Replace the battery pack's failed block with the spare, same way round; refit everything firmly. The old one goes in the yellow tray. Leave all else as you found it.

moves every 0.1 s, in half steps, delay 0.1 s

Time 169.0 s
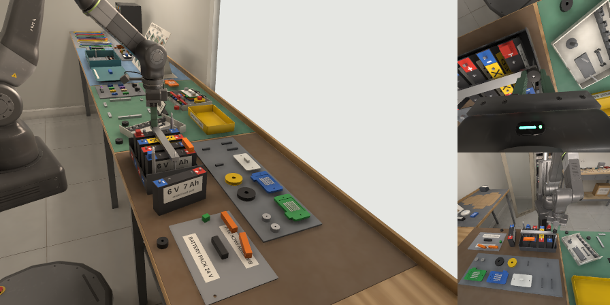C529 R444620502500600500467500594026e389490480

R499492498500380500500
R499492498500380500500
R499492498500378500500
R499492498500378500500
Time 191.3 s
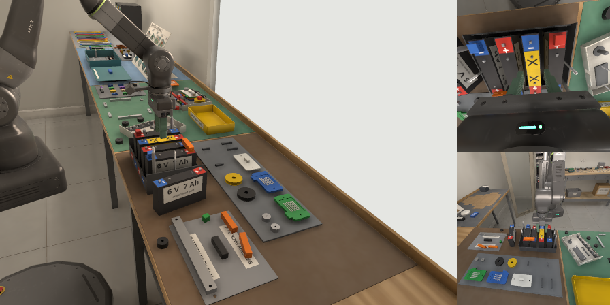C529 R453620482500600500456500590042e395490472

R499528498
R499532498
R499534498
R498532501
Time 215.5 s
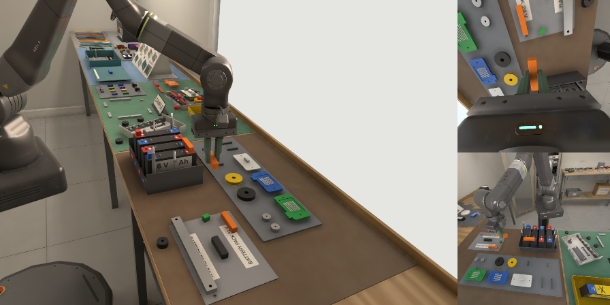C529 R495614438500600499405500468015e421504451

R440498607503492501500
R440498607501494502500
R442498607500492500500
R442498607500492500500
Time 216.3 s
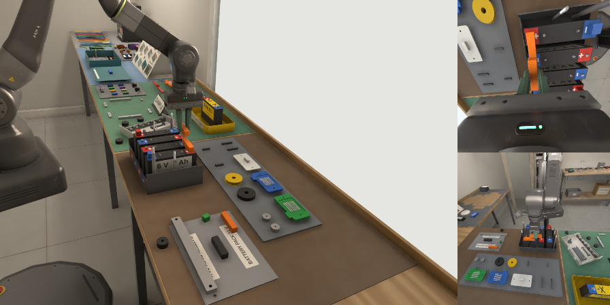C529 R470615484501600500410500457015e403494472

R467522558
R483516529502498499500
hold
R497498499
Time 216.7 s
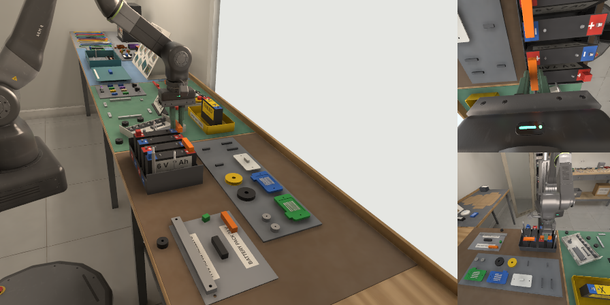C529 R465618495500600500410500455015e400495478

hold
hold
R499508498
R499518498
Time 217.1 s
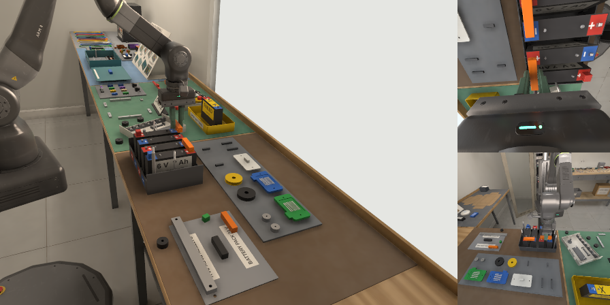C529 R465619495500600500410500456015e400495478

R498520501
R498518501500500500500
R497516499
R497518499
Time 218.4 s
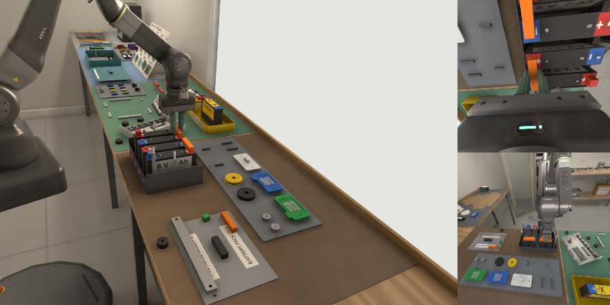C529 R465623495500600500410500456015e403497480

hold
R497496499500500500517
hold
hold
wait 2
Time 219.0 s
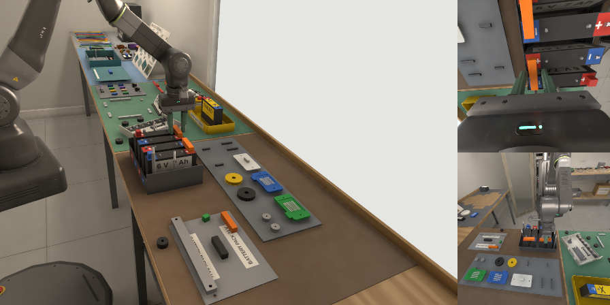C529 R465623495500600500410500456032e403497480

hold
R501484496
R506460487
R520452459
R538470421
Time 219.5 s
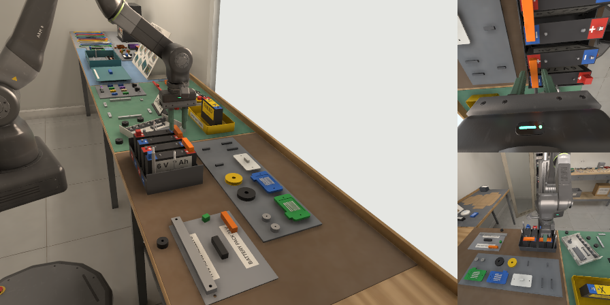C529 R466618493500600500410500455032e401495478

R555488394
R560496386
R560498386
R559498389
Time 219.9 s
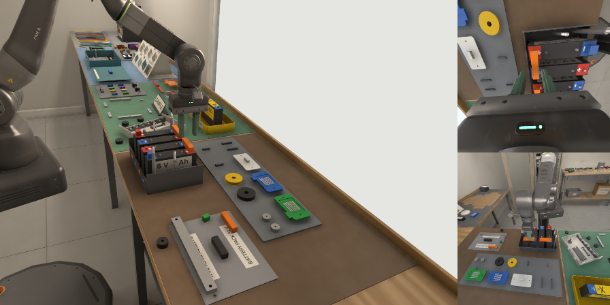C529 R478615471500600501410500456032e406496468

R557498389
R558498387
R558500387
R557502388
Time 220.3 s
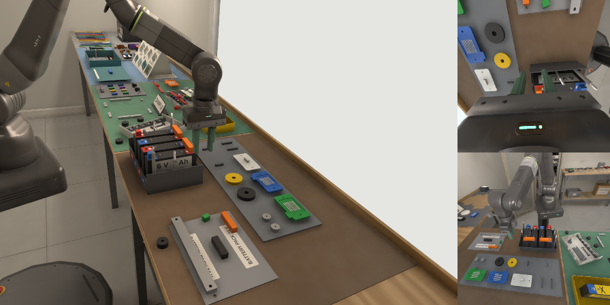C529 R491615447500600501410500456032e416501458

R557508389
R556520392
R553542401
R544566413
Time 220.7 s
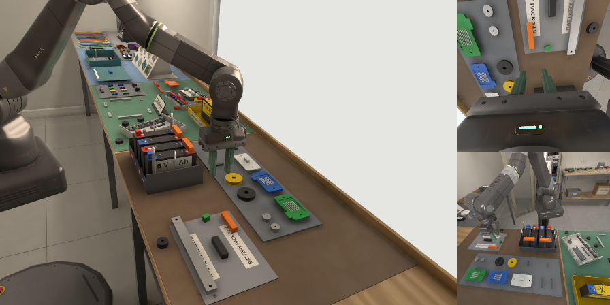C529 R504619423500600501410500456032e426510446

R531580436
R517582464
R506560487
R499528498
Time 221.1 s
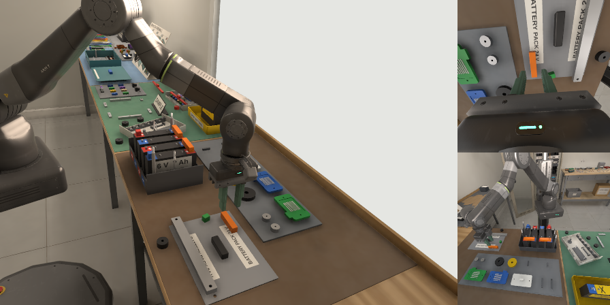C529 R510635412499600501410500456032e437524438

hold
hold
hold
R498524501
R498548501
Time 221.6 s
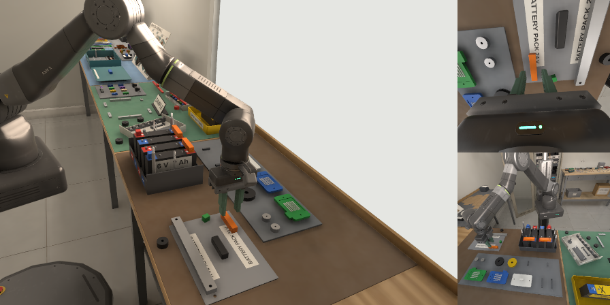C529 R510637411500600500410500456032e439526438

R498548501
R496532501
R496514501
hold
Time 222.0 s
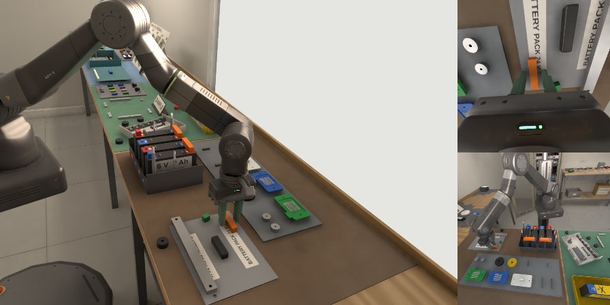C529 R510646411500600500410500456032e442530438

hold
R498498501500500500468
hold
hold
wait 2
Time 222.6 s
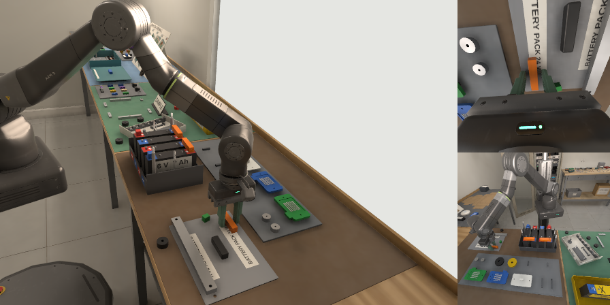C529 R510647412500600500410500456028e442531438

hold
R498494501
R498486501
R498472501
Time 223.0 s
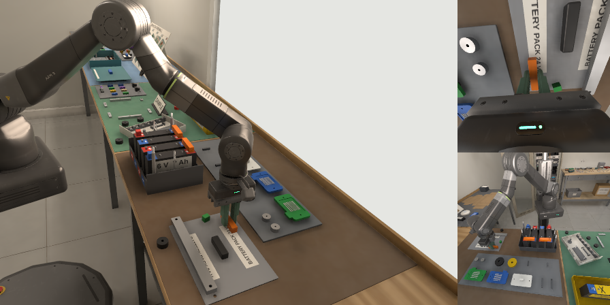C529 R510647412500600500410500456015e442531438

R496458499
R497460499
R497478499
R498494501
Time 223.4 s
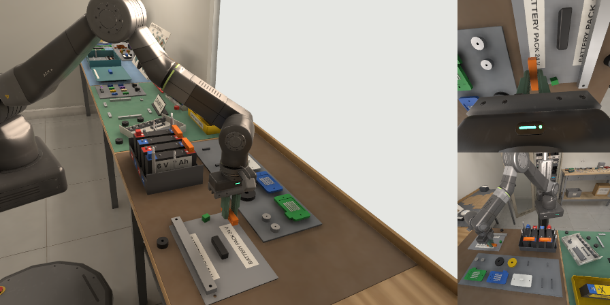C529 R510640412500600500410500456015e440527438

hold
hold
R494466502
R489432506
R477406519
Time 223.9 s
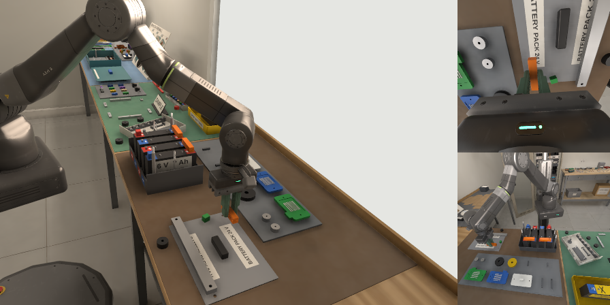C529 R510638412500600500410500456015e439525438

R459402533
R439412551
R425432564
R413456574
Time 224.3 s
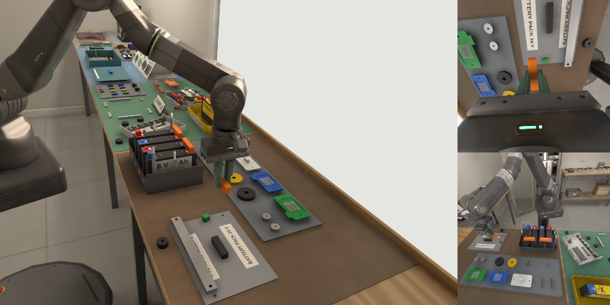C529 R502618418500600500410500456015e427510443

R408476576
R406490579
R405496579
R405498581
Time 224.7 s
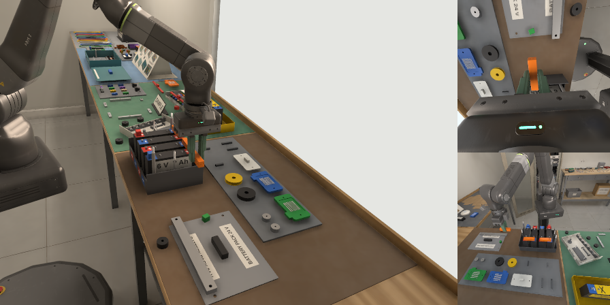C529 R484612435500600500410500456015e411497451

R405498581
R405498579
R405500579
R406506579
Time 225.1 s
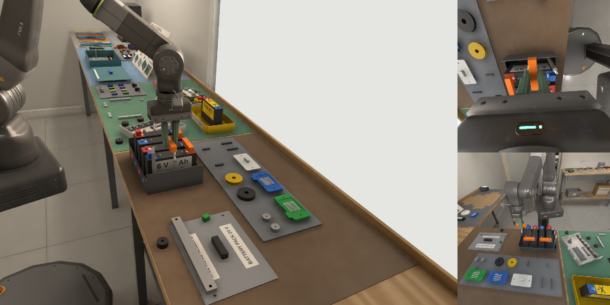C529 R464612452500600500410500456015e397489458

R410512577
R428524561
R450534540
R477526519
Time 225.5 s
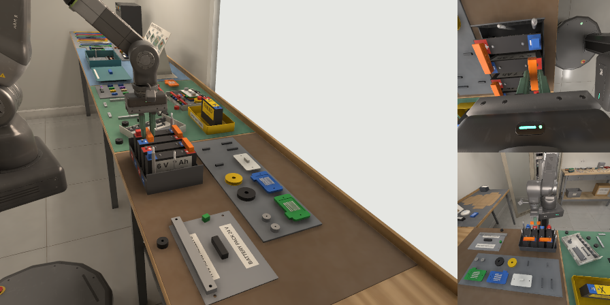C529 R445615467500600500410500456015e386485463

hold
hold
hold
R498508501
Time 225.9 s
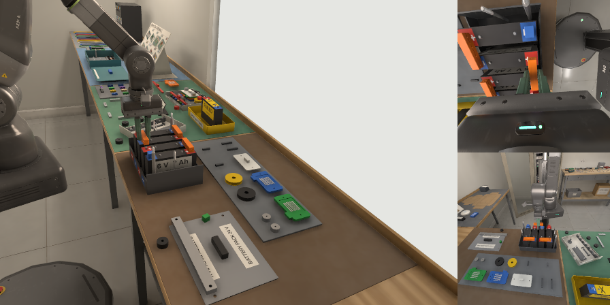C529 R443618470500600500410500456015e387486465

R499518503
R499522503
R500520500
R499518498
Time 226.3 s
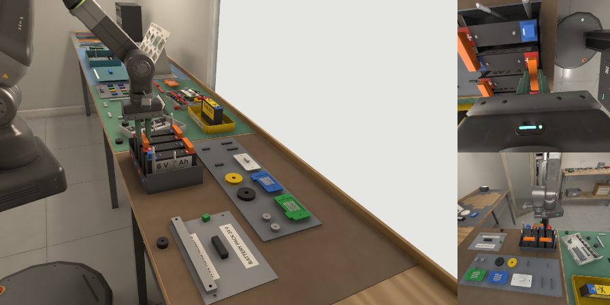C529 R443621470500600500410500456015e390487466

R497516499
R498520501
R498526501
R498528501
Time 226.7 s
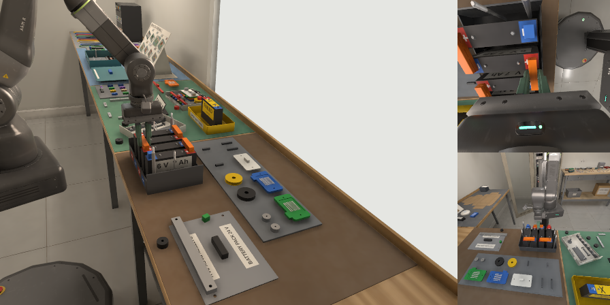C529 R443623470500600500410500455015e392488467

hold
hold
R498512501
R498500501
R498496501
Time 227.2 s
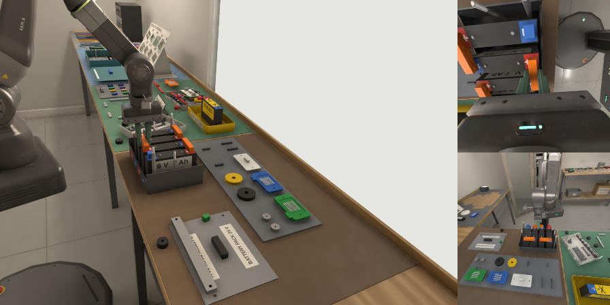C529 R443623470500600500410500456015e391488467

hold
hold
R498496501500500500517
hold
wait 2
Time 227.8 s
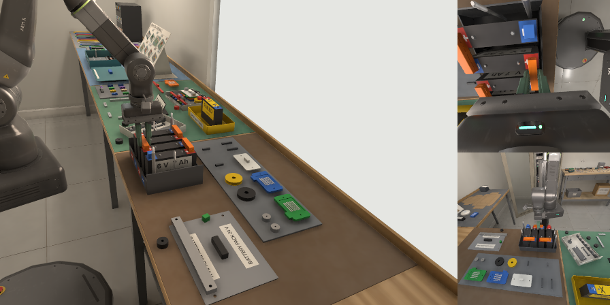C529 R443623470500600500410500456015e391488467

hold
hold
R499494498500502500500
R501466497500506500500
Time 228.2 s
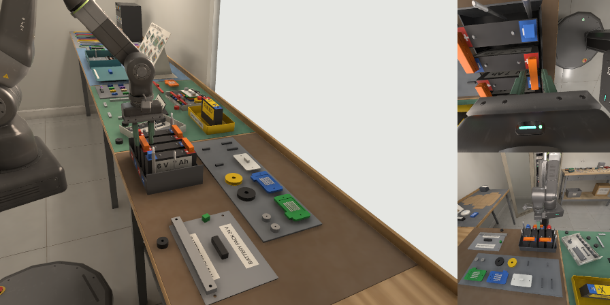C529 R443623470500600500410500456032e391488467

R506436492500516500500
R528428465500542500500
R554438437500570500500
R571460423500584500500
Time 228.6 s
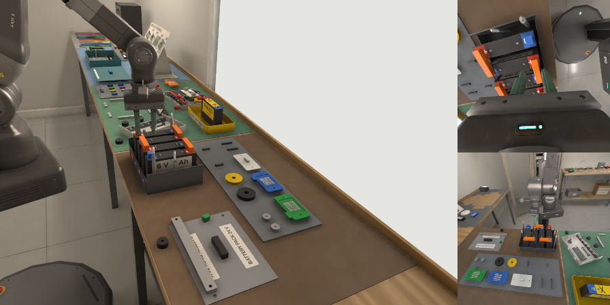C529 R447610465500600500403500477032e384484462

R573478422500588500500
R570490425500590500500
R564496429498590501500
R561498432498590501500
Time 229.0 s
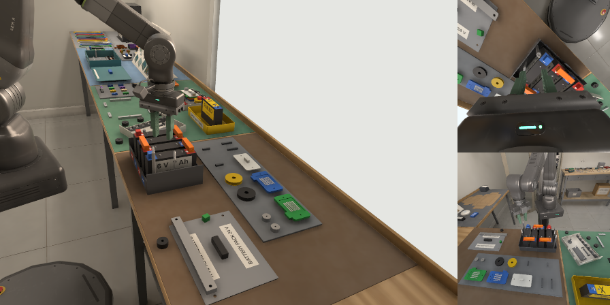C529 R463606448500600501409500541032e391487456

R562500434500590500500
R560502435500590500500
R558506436500590500500
R558514436499588498500
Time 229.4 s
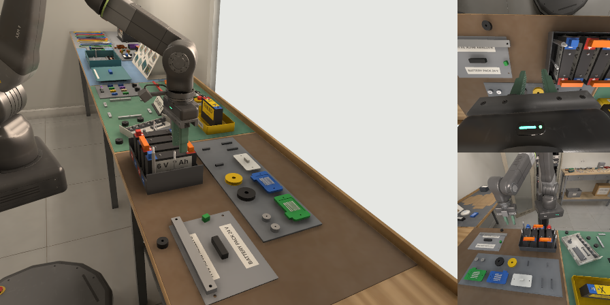C529 R476606434499600501454499589032e402492451

R556526436497588499500
R554542441498590501500
R551560446500590500500
R541582454499590498500
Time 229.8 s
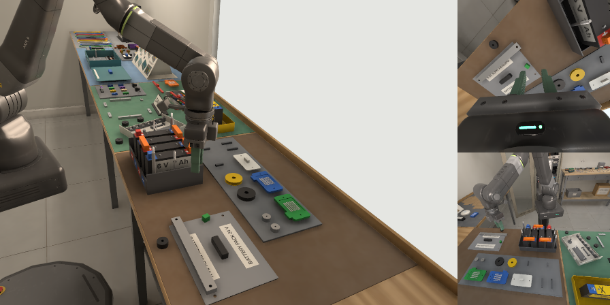C529 R489614421499600500519500598032e415500445

R530596464499586498500
R516594480499572498500
R506580492499554498500
R499546498499528498500
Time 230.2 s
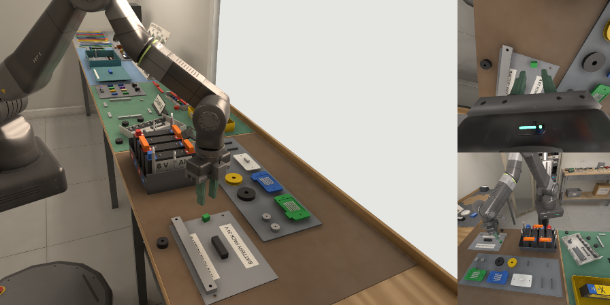C529 R495633414499600500570500572032e429513440

R498514501
hold
R496496501500500500500
hold
R498502501
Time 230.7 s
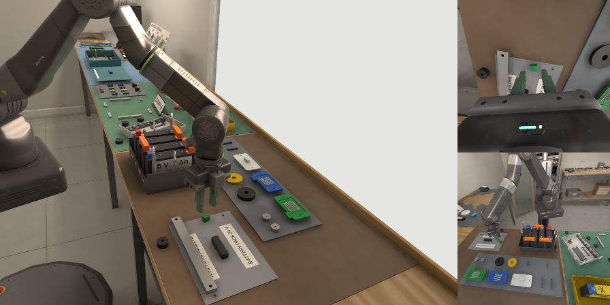C529 R495637414500600500575500566032e431516439

R498524501
R498546501500498500500
R498548501
R498532501
